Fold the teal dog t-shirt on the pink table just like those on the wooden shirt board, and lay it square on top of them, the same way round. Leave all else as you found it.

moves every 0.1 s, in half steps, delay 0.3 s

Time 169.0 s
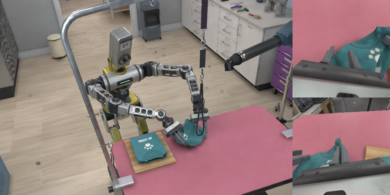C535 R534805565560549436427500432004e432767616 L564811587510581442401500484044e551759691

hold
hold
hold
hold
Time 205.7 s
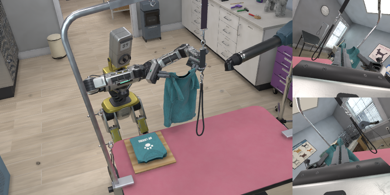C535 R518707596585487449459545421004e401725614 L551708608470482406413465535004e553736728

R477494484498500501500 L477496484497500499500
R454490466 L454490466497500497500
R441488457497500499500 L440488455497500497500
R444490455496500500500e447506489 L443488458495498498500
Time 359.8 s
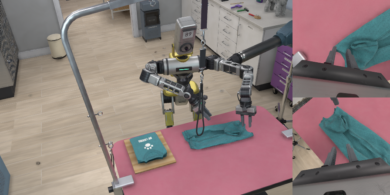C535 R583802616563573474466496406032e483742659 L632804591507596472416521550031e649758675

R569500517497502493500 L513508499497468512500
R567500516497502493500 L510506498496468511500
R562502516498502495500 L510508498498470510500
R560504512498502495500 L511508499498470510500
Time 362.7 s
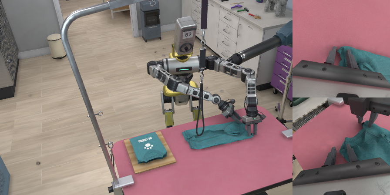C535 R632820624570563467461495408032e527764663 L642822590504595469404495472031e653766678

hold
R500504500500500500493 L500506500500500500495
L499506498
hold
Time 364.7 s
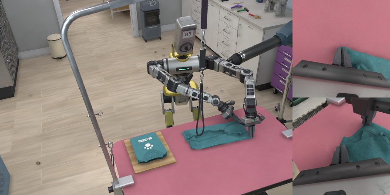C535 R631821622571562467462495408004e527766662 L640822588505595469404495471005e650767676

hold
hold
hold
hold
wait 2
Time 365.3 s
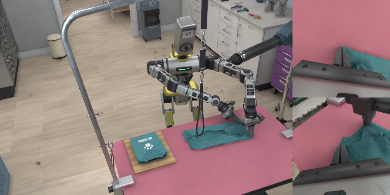C535 R631821622571563467462495408003e527767662 L640822588504595469404495471002e650767676

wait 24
R494496496500504500500 L495498498
R489486496502506499500 L492488497502502499500
R488476497502506499500 L489480496
R488472499502506499500 L491476495499500498500
R490476502501506497500 L492474497
R490478502501506497500 L494478496501500497500
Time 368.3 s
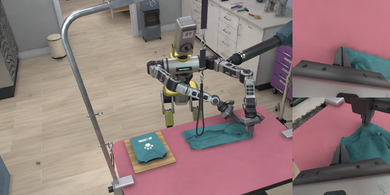C535 R630819621570563466459495409003e526765662 L639821587504595469404495472002e650766675

R494486501 L495486498
R497494499
hold
hold
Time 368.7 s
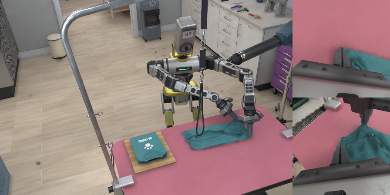C535 R628814621569562463456496410003e524759661 L637816587506595469404497472002e649764674

hold
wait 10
R486480498502506499500 L484480499498500501500
R469458494504510498500 L467460495497500499500
R456448491505510498500 L455450494
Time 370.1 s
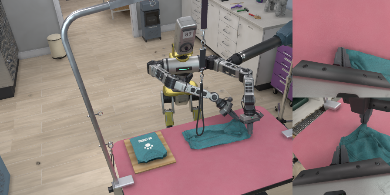C535 R628814621569562463456496410003e523759661 L637816587506595469404497472002e648763674

R455454492505510498500 L455454494497502499500
R455458492505510496500 L453460493497502499500
R455460492505510496500e457462498 L450462492497500499500
R449464490505512498500 L445464490497500499500
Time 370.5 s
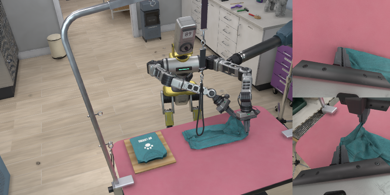C535 R621806620568562461450499413003e518753660 L630808586506595468404497472002e646760673

R445468490507514497500 L445468490497502497500
R440470490506514495500 L442470489497502497500
R437470487506514495500 L438474489
R434474486507514497500 L432476487496500500500
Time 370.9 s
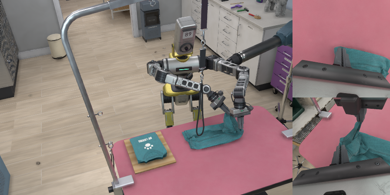C535 R611797618566562457443504418003e508745659 L619800584506594466404497473002e641757670

R438478489505514498500 L435480488
R460488494 L459488492497500499500
R486496498502504499500 L486496498
hold
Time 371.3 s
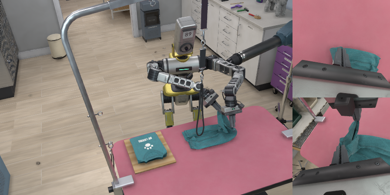C535 R597791616563562453435509424003e496741659 L606794582507593463403497474002e633754667

hold
hold
hold
hold
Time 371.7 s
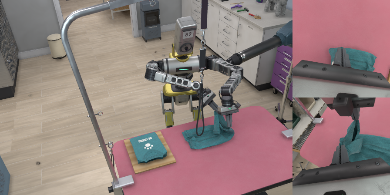C535 R594790615563562452433511426003e491740659 L603793581508593463404497474002e630753666

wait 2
R503500501 L504500500 B500500498
R505500502500498500500 L508500503 B500500495
R508500503e507496501 L511500504500498500500 B500500491
R511500504500498500500e510494502 L513500505 B500500488
R513498505500498500500 L518500505500496500500 B500500484
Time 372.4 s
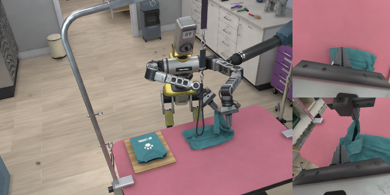C535 R594790615562562452433511426003e491740659 L603793581508593463403497474002e630753665

R519500507500496500500 L526500508500496500500 B500500482
R524500509500494500500 L531500510500494500500 B500500480
R529500511500494500500 L538500511500494500500 B500500479
R534498511500494500500 L542500514500494500500 B500500478
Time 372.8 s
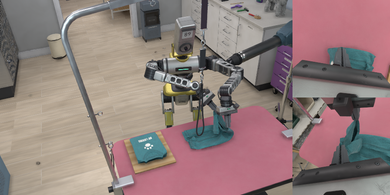C535 R592790615562562451432510427003e490739661 L600793580507593463403497476002e630753664

R536500512500492500500 L544498515499492498500 B500500478
R536500512500492500500 L546498514500490500500 B500500478
R534500513499492498500 L546500514502492499500 B500500479
R534500513499492498500 L544500515502492499500 B500500482
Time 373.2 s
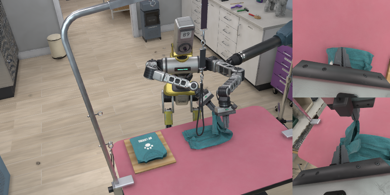C535 R590790614561562450431510429003e490740665 L597793579506593463403497478002e631753661

R534500513500492500500 L544500515500492500500 B500500485
R534500511500494500500 L542500514500492500500 B500500487
R528500509500494500500 L535500510500494500500 B500500490
R521500508 L526500508500496500500 B500500494
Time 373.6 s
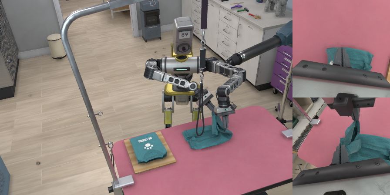C535 R589790614561561450431510428003e490742667 L597793579507593463403498478002e633753659

R516500506500496500500 L523500507500496500500
R516500506 L520500506
R512500503500498500500 L515500504500498500500
R508500503e510494502 L508500503500498500500
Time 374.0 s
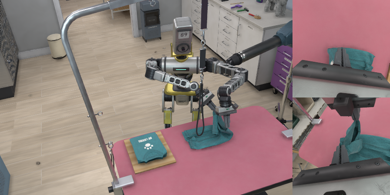C535 R591790614562561451432510427003e492743669 L599793580507593463403498476002e636753659

hold
hold
hold
R496500500 L495500498
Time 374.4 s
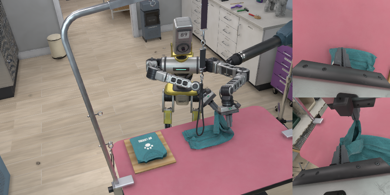C535 R594790615563561452433510426003e494743669 L603793581507593463403497474002e638754660

R471500494504508498500 L471500494497500499500
R444500488506514495500 L444502488497502497500
R430502486508518494500 L430502486497502497500
R431504488508518494500 L430502486495502498500
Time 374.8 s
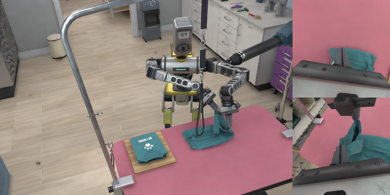C535 R593790615563561452433510427003e494743669 L602793581508593463403497474002e638754660

R438506489509518496500 L437504487495502498500
R440506488509518496500 L437504487495502498500
R439510486506518495500e459498508 L439508486496502500500
R440516488506518495500e462498508 L440514488495502498500
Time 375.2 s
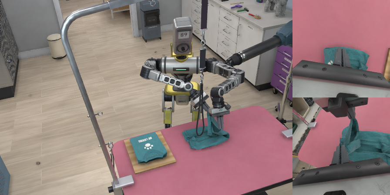C535 R579791613559561447425517437003e484741670 L588794578509591460403498476002e629753656

R444524488508518494500 L442522489495502498500
R447530489508518494500 L444528488495502498500
R447536489509518496500 L447532489
R451534489507518497500 L450530487495502498500
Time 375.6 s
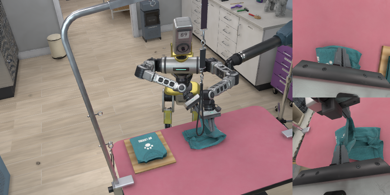C535 R566793610554562443418523448003e475741671 L575796575509590456403499477002e619754653

R455534492505516496500 L454530490
R457532493505512496500 L456530491
R459532492505510498500e476516505 L459530492497500499500
R464534492505510498500e480514505 L464530492497502497500
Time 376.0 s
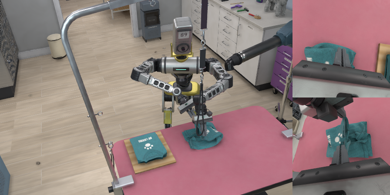C535 R556800608548563440413529460003e468745672 L564802573510588454402499478002e610757650

R466534493505510496500 L466532493
R471534494505510496500 L471532494497500499500
R480520496 L480518496
hold
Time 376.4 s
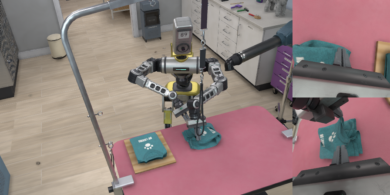C535 R547808606545564438411533468003e462750673 L555809571510587452402500479002e601760649

hold
hold
hold
R500500500500502500500
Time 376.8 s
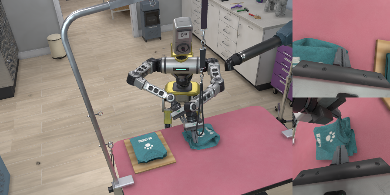C535 R544811606544564438410534472003e459753673 L552812571511587451402500479002e596762649

R500502500 L499500498
R494508496 L491506495
R485512491 L482512490
R482514489 L480514489
R483516492 L481512491
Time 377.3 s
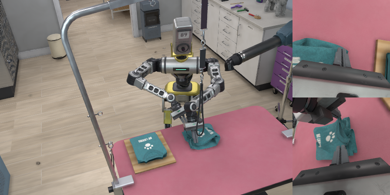C535 R544811606544564437410534472003e460753673 L552812571511587451402500479002e596762649

R486516493 L483512492
R489516494 L486514493
R491516495 L489516494
R494516496 L489514496
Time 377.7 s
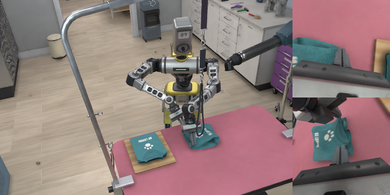C535 R541814604544564437410534472003e458755673 L548815569511587451402500479002e590764650

L495508498
hold
R498500501 L502502499
hold
